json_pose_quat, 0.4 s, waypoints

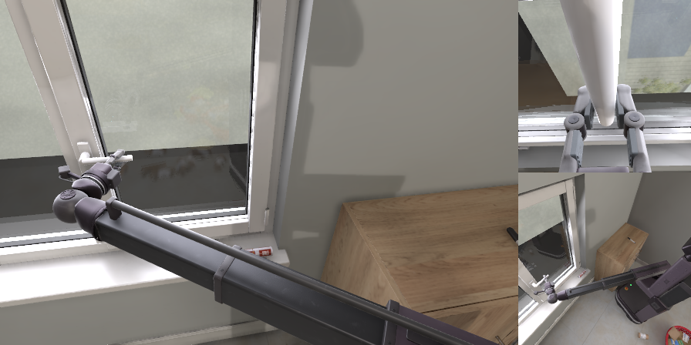R 543 931 438, 100 -10 -1, 1 0 100, 16. Camera -124 511 960, 79 6 -61, 12 -99 5
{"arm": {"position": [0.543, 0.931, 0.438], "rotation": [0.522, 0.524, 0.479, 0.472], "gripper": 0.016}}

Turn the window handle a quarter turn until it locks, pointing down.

{"arm": {"position": [0.548, 0.932, 0.418], "rotation": [0.452, 0.586, 0.458, 0.492], "gripper": 0.000}}
